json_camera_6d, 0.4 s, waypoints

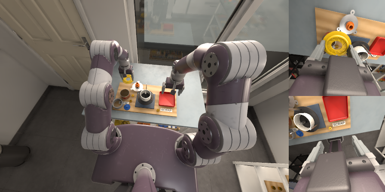R 172 -24 697, 1 50 87, 99 10 -7, 94. L -132 -144 864, 2 49 87, 99 10 -8, 74. Base. Head 7 60. Camera 884, 0 -49 -87
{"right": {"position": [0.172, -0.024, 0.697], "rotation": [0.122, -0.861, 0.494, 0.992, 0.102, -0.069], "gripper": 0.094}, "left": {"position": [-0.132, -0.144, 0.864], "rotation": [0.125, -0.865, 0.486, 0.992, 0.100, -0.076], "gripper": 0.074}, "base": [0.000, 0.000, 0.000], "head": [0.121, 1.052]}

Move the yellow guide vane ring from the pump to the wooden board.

{"right": {"position": [0.042, -0.051, 0.775], "rotation": [0.121, -0.864, 0.489, 0.993, 0.107, -0.057], "gripper": 0.094}, "left": {"position": [-0.187, -0.125, 0.982], "rotation": [0.125, -0.868, 0.481, 0.992, 0.104, -0.069], "gripper": 0.064}, "base": [0.000, 0.000, 0.000], "head": [0.121, 1.052]}
